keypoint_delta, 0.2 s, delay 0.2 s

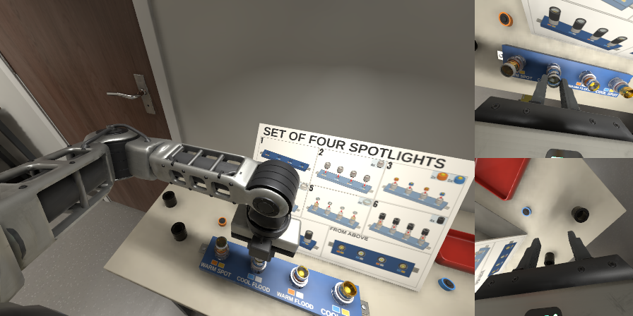R 462 396 46, 0 100 0, 52 0 -85, 54. L 48 413 164, 0 100 0, 95 0 -32, 25. Base. Camera 508, 0 67 74, 100 0 0

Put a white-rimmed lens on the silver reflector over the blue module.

R500500500 L500510500495501502506501498 B500500500
